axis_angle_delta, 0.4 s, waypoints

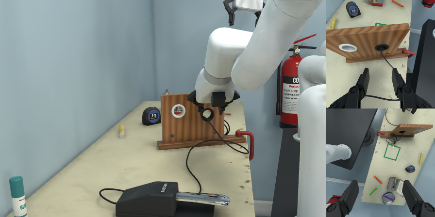R 302 -270 374, 7 23 -97, 88 44 17, 89. L 347 81 144, 27 -63 -73, -92 -39 0, 50. Camera 121 1081 373, 34 -91 -22, -94 -34 -4

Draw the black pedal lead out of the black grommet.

right position: 0.0 0.0 0.0
left position: -1.3 -2.3 -0.3; rotation: -0.31 -0.30 0.90 1.4
